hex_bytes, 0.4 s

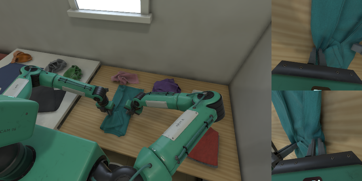R -96 850 506, -43 89 13, 85 45 -26, 8. L -226 855 511, 12 99 -4, 95 -12 -29, 7. Base. Camera 871, -4 77 64, 100 5 0

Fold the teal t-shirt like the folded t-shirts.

800800800800800800EA68067B07CA6447F57E5EF0800800800
